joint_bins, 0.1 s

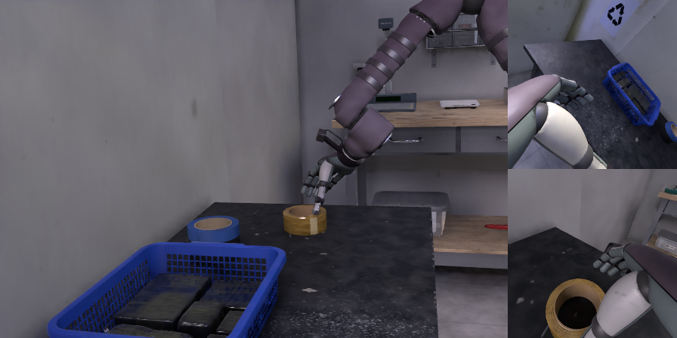R joints 42 11 3 115 83 -43 -22, 406 -620 69, 42 -25 -87, -43 -90 5, 114, tips 15 -31 134, 21 116 137, 4 117 137, -13 117 132, -29 118 114. L joints -30 3 -25 118 50 28 3, 523 67 260, 1 -90 -43, -93 -17 33, 114, tips 15 24 137, 21 -109 141, 4 -109 141, -13 -110 136, -28 -111 118. Torso joints 420. Camera 1127 461 452, -46 -86 -22, -87 48 -6

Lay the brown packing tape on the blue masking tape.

128 132 128 126 126 128 131 255 128 126 128 128 127 130 128 126 130 128 128 128 128 130 127 128 128 128 128 128 128 128 255 128 128 128 128 128 128 128 128 128 128 128 128 128 128 128 128
